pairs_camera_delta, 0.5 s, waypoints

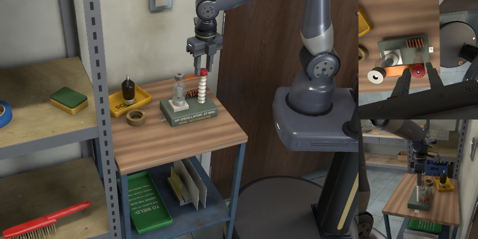R 79 -166 1491, -2 79 61, 84 -31 43, 35. Base. Camera 954, 2 -79 -62

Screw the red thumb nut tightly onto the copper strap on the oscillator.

position x=+0 y=+0 z=+0 rotation rx=+1.2 ry=-49.8 rz=-38.6 | base forward=+0 left=+0 turn_left=+0.0
